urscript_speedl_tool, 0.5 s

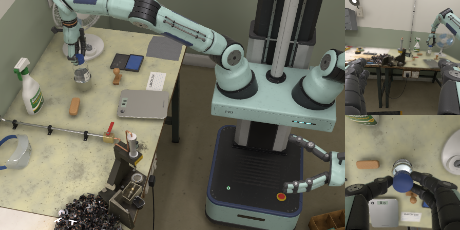R -425 1291 1549, 0 100 2, 13 -2 99, 35, tips 0 -31 176, 15 26 177, -15 28 178. L 375 1189 891, -97 7 24, 22 -14 96, 152, tips 0 92 177, 15 -91 178, -15 -91 178. Camera 1476, -1 73 68, 100 1 0

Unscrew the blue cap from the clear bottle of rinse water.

speedl(in_tool([0.000, -0.008, 0.000, -0.05, 0.00, 0.00]), a=5) # right
rq_move(220) # right
set_thumb([0.000, 0.000, 0.000]) # right
set_index([0.000, 0.000, 0.000]) # right
set_middle([0.000, 0.000, 0.000]) # right
speedl(in_tool([0.000, 0.000, 0.000, 0.00, 0.00, 0.00]), a=5) # left
rq_move(0) # left
set_thumb([0.000, 0.000, 0.000]) # left
set_index([0.000, 0.000, 0.000]) # left
set_middle([0.000, 0.000, 0.000]) # left
